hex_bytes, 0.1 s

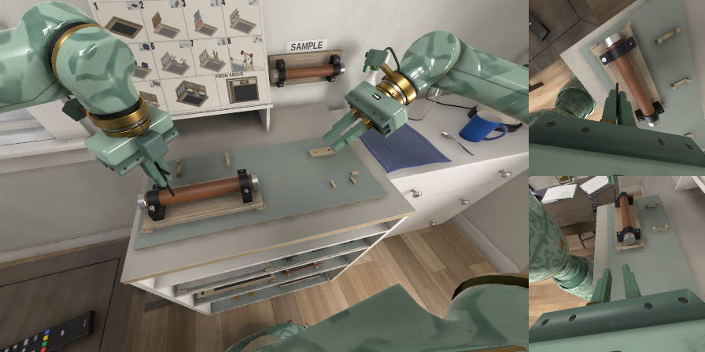R 147 260 321, -71 66 -24, -33 -1 95, 20. L -198 283 238, 0 100 1, 49 -1 87, 4. Base. Head -20 49. Camera 443, 0 76 65, 100 0 0

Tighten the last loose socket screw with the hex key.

800800800800800800D0B88878A7FD7F4811749FF8800800800800800
